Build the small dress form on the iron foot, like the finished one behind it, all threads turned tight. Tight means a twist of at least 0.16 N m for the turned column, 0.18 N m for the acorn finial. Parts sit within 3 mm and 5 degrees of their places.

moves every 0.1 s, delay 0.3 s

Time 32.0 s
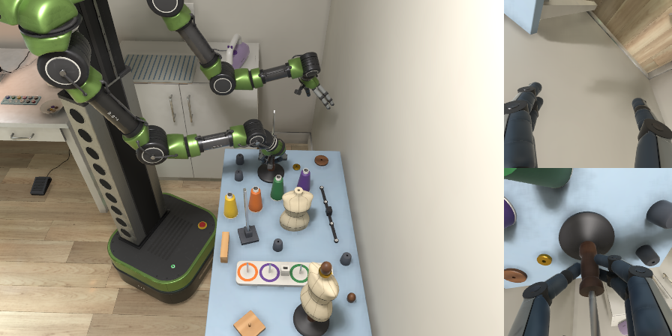C547 R522780519501593537401497510014t500484644i512517646m488515646e420724480 L575765597547588503449524583126t500575645i512426647m488426647e472723573

R496501500500541499500
R496501500500547499500
R496501501500551499500i500483493m500487495
R496501501500555499500
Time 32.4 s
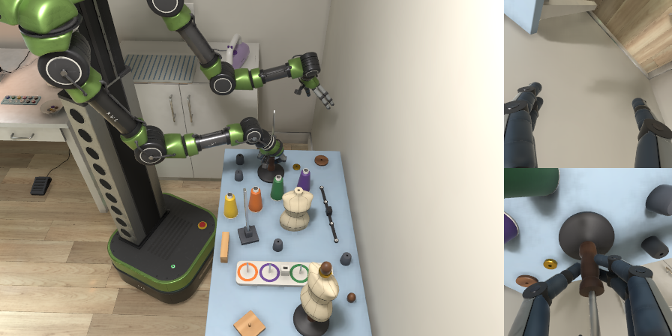C547 R522780519508593536405497531014t500484644i512517646m488515645e417725481 L575765597547588503449524583126t500575645i512426647m488426647e472723573

R496501501500557499500
R497501501499558499500
R497501502499558500500
R497501502499558500500
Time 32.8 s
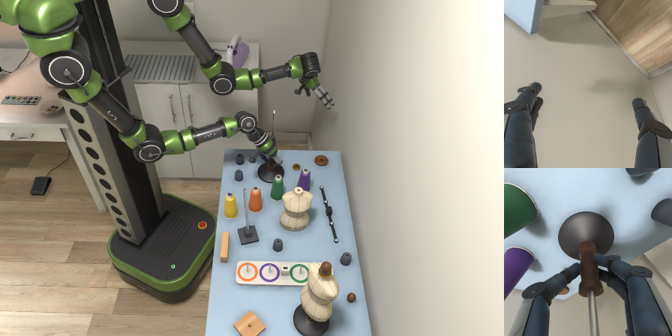C547 R521780519525593527432496573014t500483644i512516645m488514645e415725485 L575765597547588503449524583126t500575645i512426647m488426647e472723573

R497500502500557500500
R497500502500555500500
R498500502500551500500
R498500502499539500500
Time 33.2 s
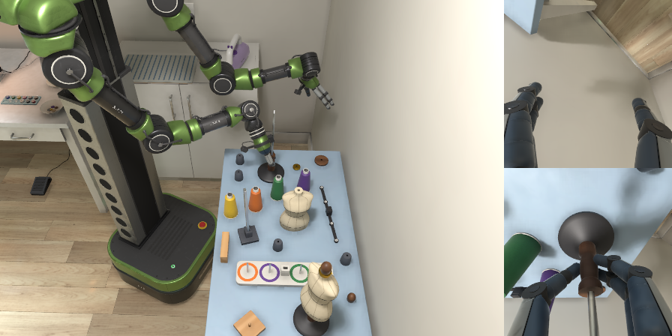C547 R521781519537593505495497600014t500483644i512516645m488514645e425718495 L575765597547588503449524583126t500575645i512426647m488426647e472723573

R497500502499525500500t500513496i500488496m500491497
R497499502497510498500t500505499i500496499m500497499
R497498503495497496500t500499500i500501500m500501500
R496498502495477496500t500498500i500502500m500502500
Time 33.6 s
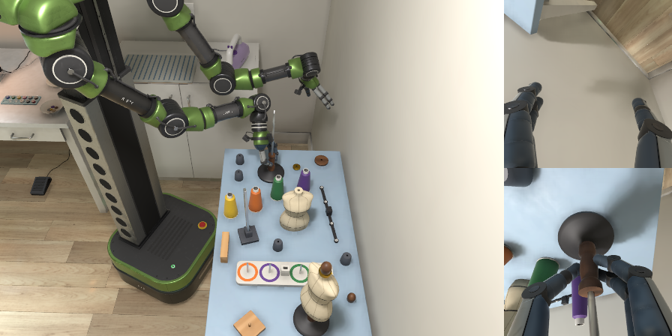C547 R521781519535593486544497590014t500483644i512516645m488514645e436708502 L575765597547588503449524583126t500575645i512426647m488426647e472723573

R496499500497458497500t500498499i500503500m500503500
R497499497499441499500t500498499i500504500m500504500
R498499495500431499500
R499498493500426499500
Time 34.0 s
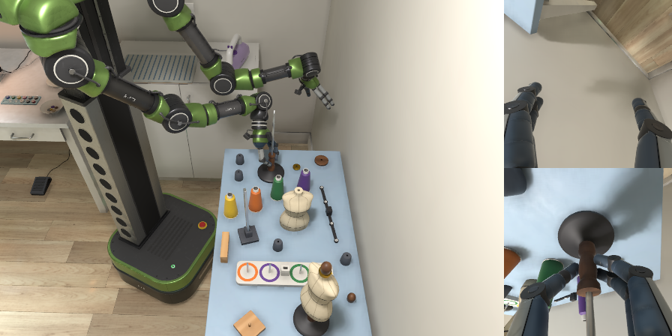C547 R521780519538591485538499592020t500479645i512517645m488516646e431713500 L575765597547588503449524583126t500575645i512426647m488426647e472723573

R499498494499424499500
R500498494499427498500
R501498496499431498500t500498501i500500501m500500501
R502498496500437498500i500498501m500497501
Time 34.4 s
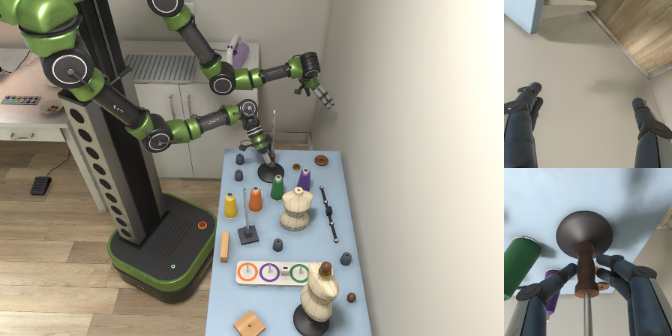C547 R521781519538591515468498595026t500477644i512521645m488519646e415725487 L575765597547588503449524583126t500575645i512426647m488426647e472723573

R503498497500443498500i500497501
R503498496500456498500i500496500m500495500
R502498497501471498500i500496500m500497500
R501498498501486498500t500502500i500499500
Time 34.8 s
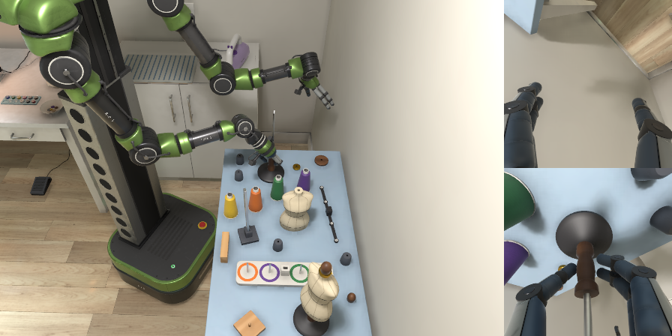C547 R520781519521591535416498555027t500475645i512521646m488519646e412727482 L575765597547588503449524583126t500575645i512426647m488426647e472723573

R499498499501498499500t500509498i500495499m500495498
R497499500500514500500t500516495i500489496m500489496
R496499501500530500500t500519492i500485494m500485493
R496499501500545500500i500486494
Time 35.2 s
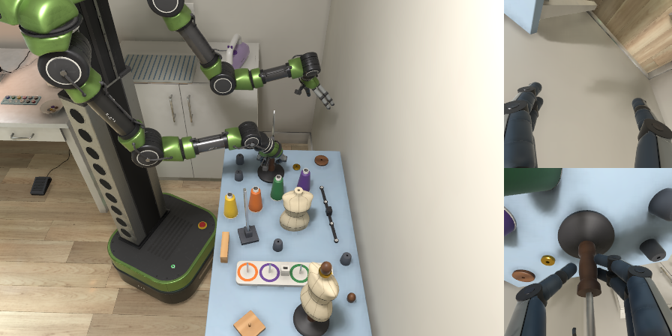C547 R521780519507591542402499519024t500475645i512517647m488515647e415726479 L575765597547588503449524583126t500575645i512426647m488426647e472723573

R496499501500555499500t500518492i500485494m500485494
R495498502499564499500i500486495
R496498503499570498500
R496498503499575498500
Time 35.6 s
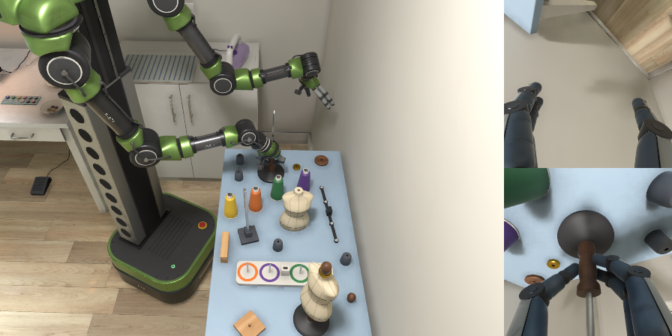C547 R521780519519591538412498547015t500481644i512514645m488513645e412727481 L575765597547588503449524583126t500575645i512426647m488426647e472723573

R497498504499577498500
R498498504498576499500
R499498504498572499500
R498497503498559500500
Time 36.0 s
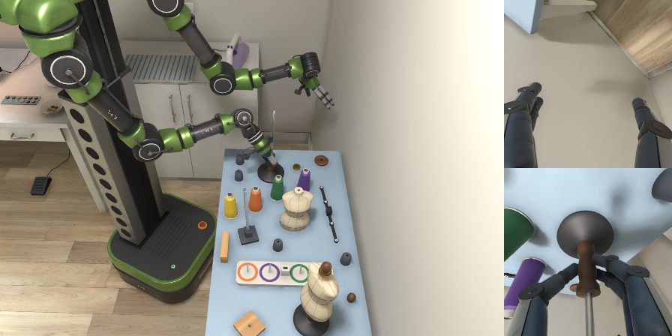C547 R521781519539591516466498594015t500481644i512514646m488512646e417723490 L575765597547588503449524583126t500575645i512426647m488426647e472723573

R498497502499541500500
R498497501499524500500
R497497501
hold
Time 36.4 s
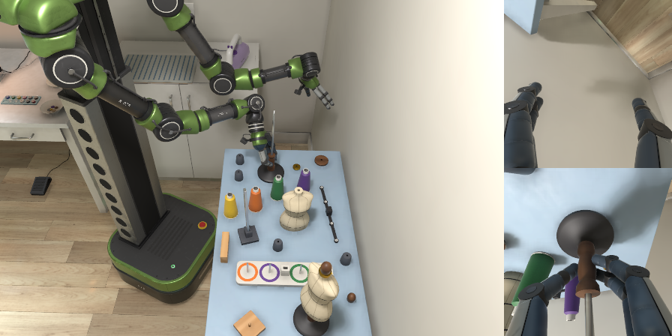C547 R521781519540591485538499593015t500480644i512514645m488512646e434710502 L575765597547588503449524583126t500575645i512426647m488426647e472723573

hold
hold
hold
Rt500518493i500488495m500487495
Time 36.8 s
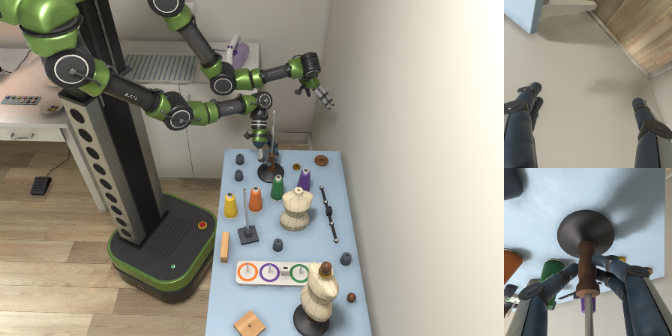C547 R521781519537590479550500586015t500480644i512514646m488512646e437707504 L575765597547588503449524583126t500575645i512426647m488426647e472723573

R498497500500497500500t500509497i500494498m500494498
R498497500500491500500t500499500i500500501m500501500
R498498499500474500500t500498500i500501500m500502500
R498498498500457500500t500498500i500502500m500503500
R497499495500441500500t500498500i500504500m500504500
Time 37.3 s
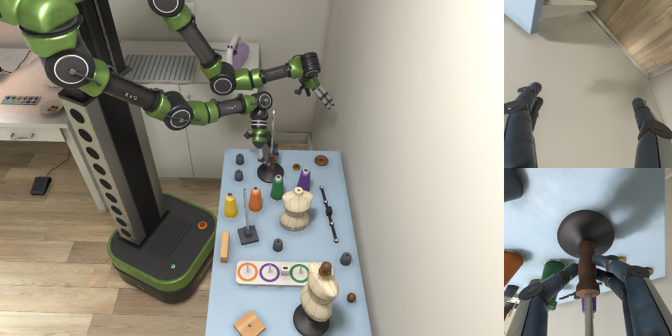C547 R521781519537591479550500587016t500480644i512514646m488512646e436708503 L575765597547588503449524583126t500575645i512426647m488426647e472723573

R498499494499431500500t500498500i500504500
R498499493499426500500
R499499494499424499500i500504500m500504500
R500498494499427499500t500501500i500504500m500506500
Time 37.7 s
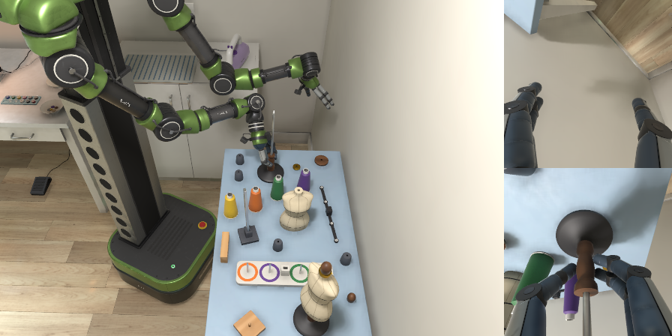C547 R521781520542591498507499600024t500476645i512518646m488516646e422720494 L575765597547588503449524583126t500575645i512426647m488426647e472723573

R501498495500431498500t500500501i500498500m500498500
R502498496500437498500t500509501i500496500
R503498497501443498500
R503498497500456498500t500505500i500496500m500497500
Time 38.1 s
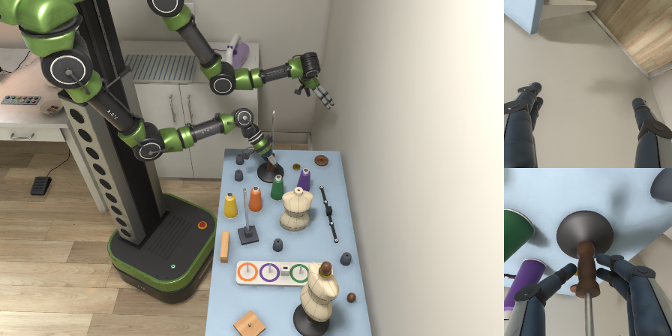C547 R520781519529591529433498574028t500475645i512522646m488521646e412727483 L575765597547588503449524583126t500575645i512426647m488426647e472723573

R502498498500471498500t500502499i500499500m500499500
R500498499500486498500t500508496i500494498m500495498
R499499499500498499500t500512494i500490496m500491496
R498499499500514500500i500489496m500490496
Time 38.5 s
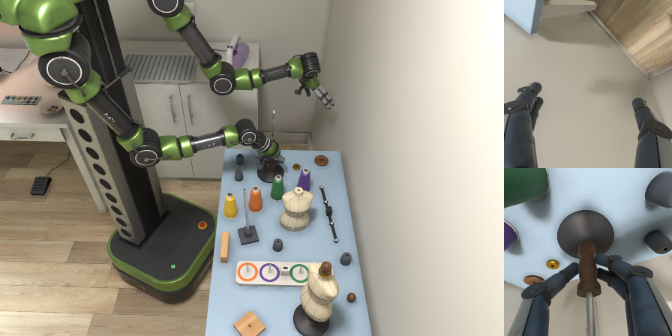C547 R521780519510591541403499525019t500481646i512518647m488516646e415726479 L575765597547588503449524583126t500575645i512426647m488426647e472723573

R496499500500530500500t500511496i500489496
R495499500500545500500i500489496m500490497
R495498501500555499500t500513495i500489496m500490496
R496498502500564499500t500515494i500488496m500489496
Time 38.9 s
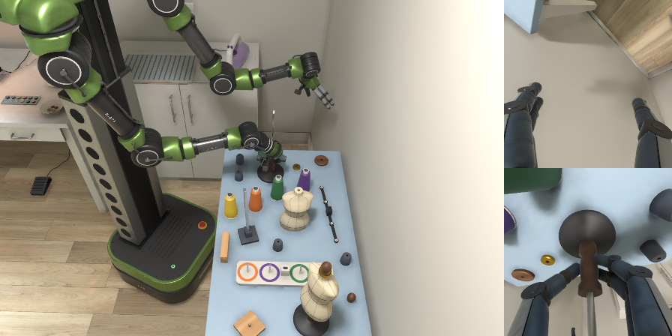C547 R521780519509591541402500522016t500483644i512517646m488515646e415726479 L575765597547588503449524583126t500575645i512426647m488426647e472723573

R496498503500570498500t500518493i500487495m500488495
R497498503499575498500t500519492i500486495m500487495
R497498504499577498500
R498498505498576499500
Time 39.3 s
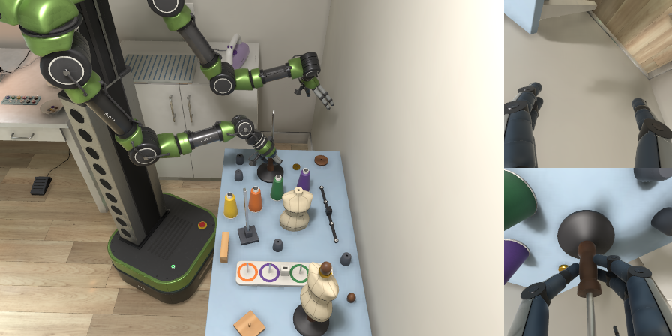C547 R521781519529591529432498574015t500482644i512516646m488514645e412726485 L575765597547588503449524583126t500575645i512426647m488426647e472723573

R499497505498572499500
R499497504498559500500
R499497503499541500500t500517493i500487495m500489495
Rt500508497i500494498m500495498
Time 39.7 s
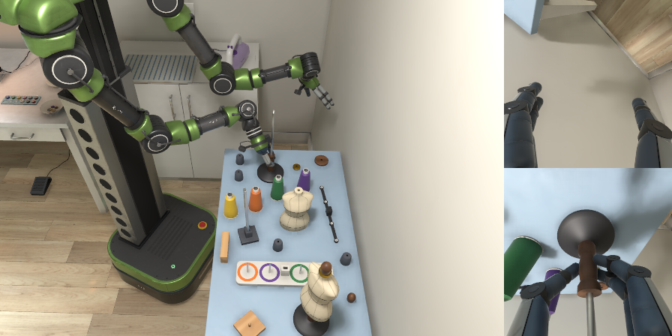C547 R521781519542591499506498600015t500482644i512515646m488513645e426717497 L575765596547588503449524583126t500575645i512426647m488426647e472723573

R498497501500506500500t500499500i500500501m500500499
R498497500500486500500t500499500i500502500m500502500
R497498498500466500500t500498500i500503500m500503500
R497499496500447500500t500498499i500504499m500504500
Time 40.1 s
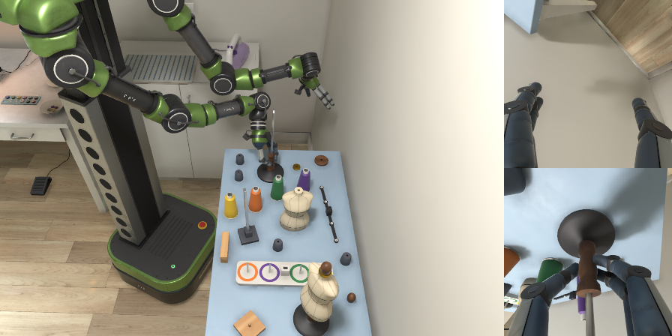C547 R521781519538591480547500588015t500481644i512515646m488513645e436708503 L575765597547588503449524583126t500575645i512426647m488426647e472723573

R498499495500435500500t500498499i500504500m500504500
R498499494499428500500
R499499493499425499500t500499500i500502500m500502500
R499499494499425499500t500500501i500503501m500504501
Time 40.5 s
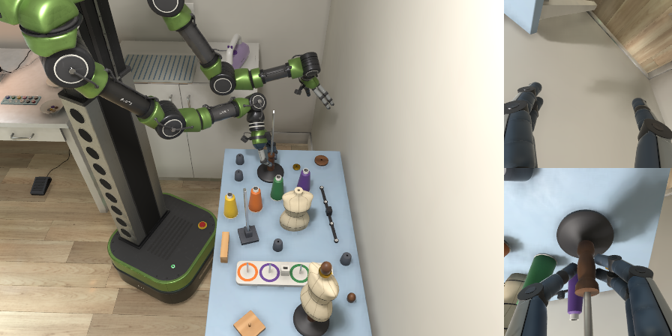C547 R521781520541591495514499599023t500477644i512519646m488517645e424719495 L575765597547588503449524583126t500575645i512426647m488426647e472723573

R500498495500429499500t500499501m500505501
R502498496500434498500t500505501i500497501m500497501
R503498496500440498500t500504500m500496500
R503498497500451498500t500504500i500495500
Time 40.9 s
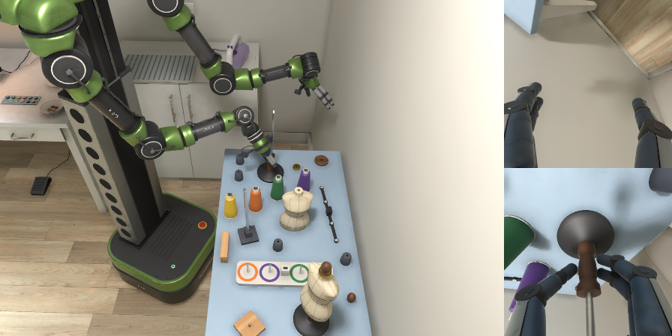C547 R521781519534591523447498585027t500476644i512521646m488519646e413726486 L575765597547588503449524583126t500575645i512426647m488426647e472723573

R503498497501465498500t500499500i500494500m500496500
Rt500504499i500497499m500497499
R500498499501493498500t500512496i500491497m500492497
R498499499500508499500t500519492i500485493m500486494
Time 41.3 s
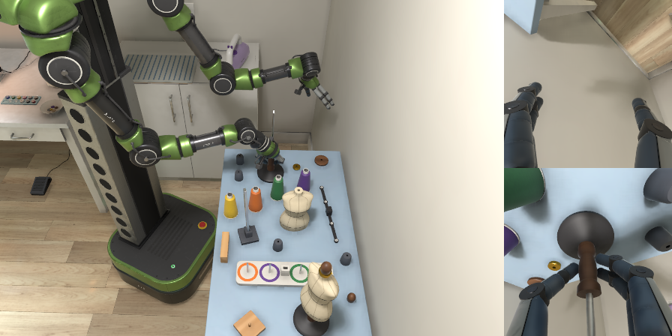C547 R521781519511591540404499529021t500480645i512518647m488518646e415726480 L575765597547588503449524583126t500575645i512426647m488426647e472723573

R497499500500524500500t500518492i500483493m500485494
R496499500500539500500t500518492m500484494
R495498501500551500500t500516493i500485494m500487495
R495498502499560499500t500513495i500488496m500489496
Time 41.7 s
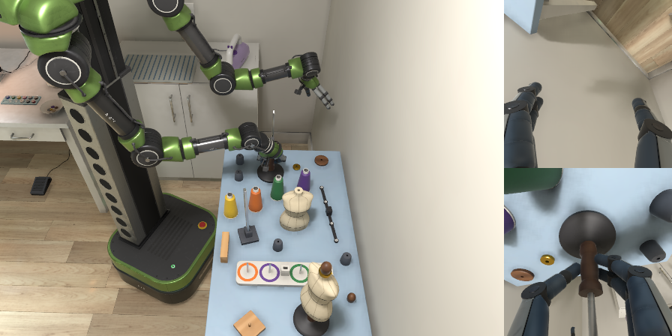C547 R521781519509591541403500523016t500483644i512517646m488516646e414726480 L575765597547588503449524583126t500575645i512426647m488426647e472723573

R496498503499568499500t500516494i500486495m500488496
R497498503499573498500t500519492i500485494m500486495
R497498504499576498500
R498497504499576498500
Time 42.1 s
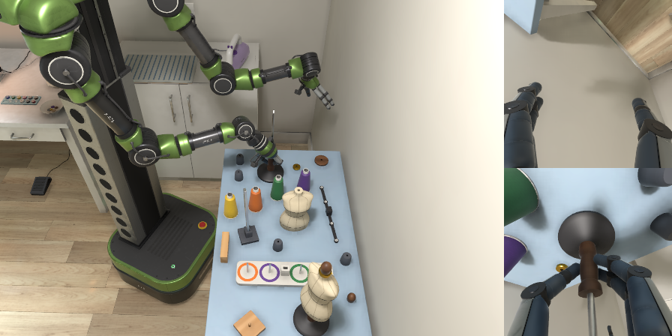C547 R521781519525591534422498562016t500482644i512516646m488515646e411727482 L575765597547588503449524583126t500575645i512426647m488426647e472723573

R499497505499573499500
R500497504498565500500
R500497503498549500500
R499497502499531500500
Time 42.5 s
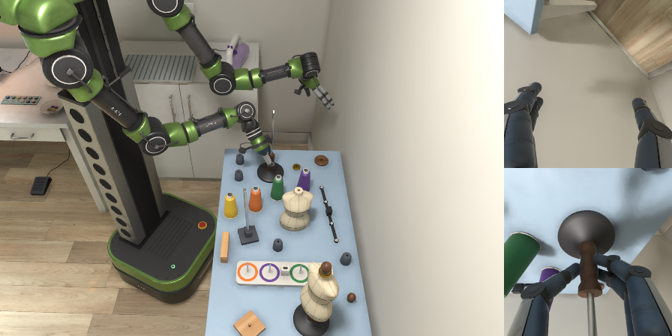C547 R520781519542591502498498600015t500483644i512516646m488514646e424719495 L575765597547588503449524583126t500575645i512426647m488426647e472723573

R499497501500516500500
hold
hold
hold
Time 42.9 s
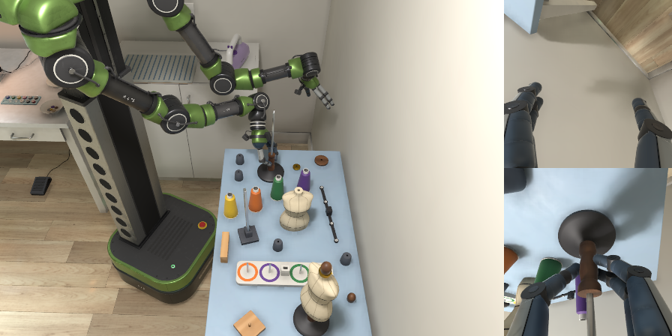C547 R521781520538590480548500588015t500482644i512516646m488514646e436708504 L575765597547588503449524583126t500575645i512426647m488426647e472723573

hold
R498497500500497500500t500513495i500491497m500491497
R498497500500491500500t500503499i500498499m500498499
R498498499500474500500t500499500i500501500m500501500
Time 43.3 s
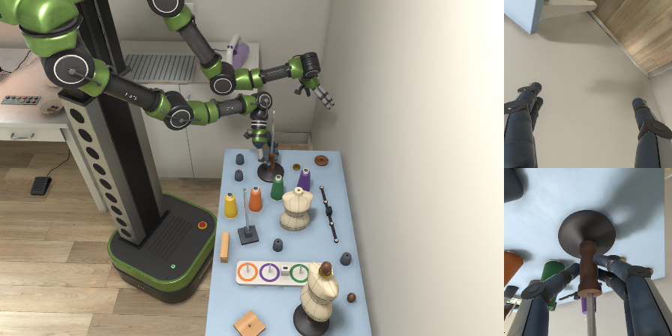C547 R521781520537591479551500586015t500483644i512516646m488514646e437707504 L575765597547588503449524583126t500575645i512426647m488426647e472723573

R498498497500457500500t500498500i500502500m500502500
R497499495500441500500t500498500i500503500m500504500
R497499494499431500500t500497500i500504500m500505500
R498499493499426499500
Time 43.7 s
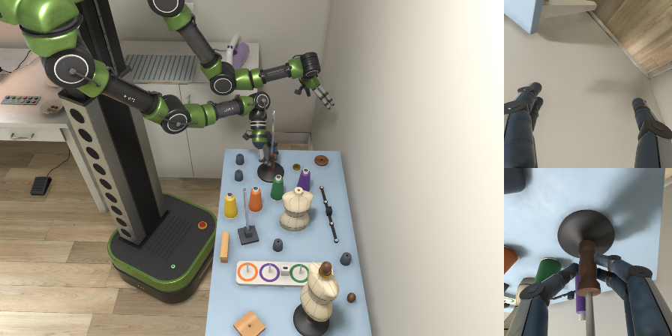C547 R521781520539591485538499592019t500480645i512517646m488515646e434710502 L575765597547588503449524583126t500575645i512426647m488426647e472723573

R499499494499424499500i500503500m500505500
R500499494499427499500i500503500
R501499495500431499500t500501501i500498501m500498501
R502498496500437498500t500504501i500496501
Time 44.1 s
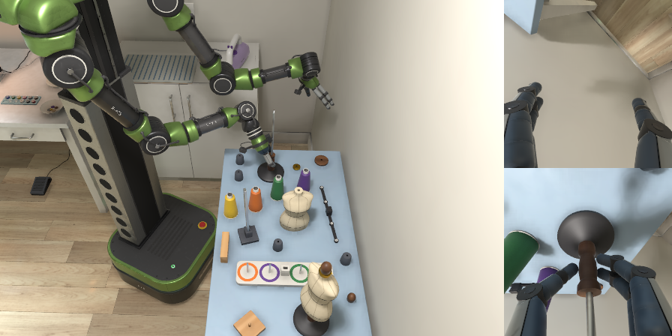C547 R521781519536591519458498591027t500476645i512521646m488520646e415725487 L575765597547588503449524583126t500575645i512426647m488426647e472723573

R503498497501443498500i500495500m500496500
R503498497500456497500t500505500i500494500m500494500
R502498497500471498500t500503499i500498499m500498499
R500498498500486498500t500508497i500495498m500495498
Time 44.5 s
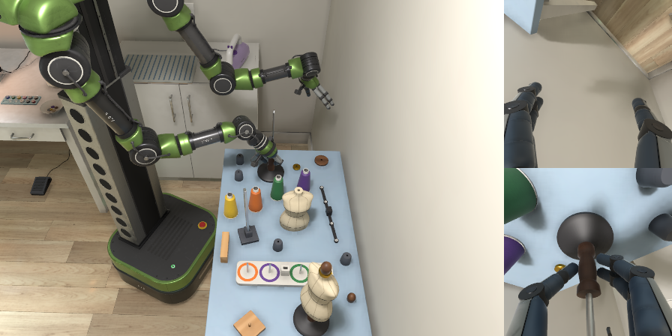C547 R521781519515591539409498541023t500479646i512519647m488519647e413726481 L575765597547588503449524583126t500575645i512426647m488426647e472723573

R499498499500499499500t500513495i500490496m500490496
R497499500500515500500t500516493i500487495m500486495
R496499500500530500500t500516493i500486495m500485494
R495499501500545500500t500517493i500486495m500484494
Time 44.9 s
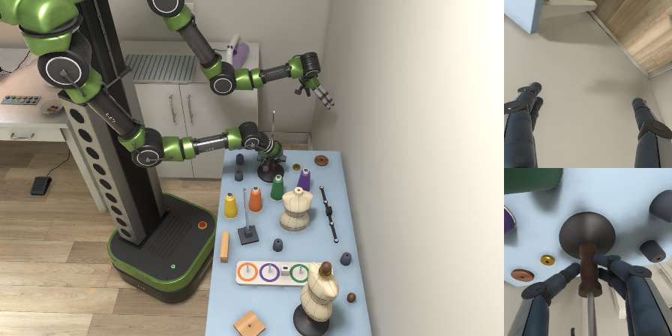C547 R521780519507591541402500518017t500482645i512516646m488517646e415726479 L575765597547588503449524583126t500575645i512426647m488426647e472723573

R495498501500555499500
R495498502500564498500i500487495m500485494
R496498503500570498500
R497498503499574498500i500489496m500486495
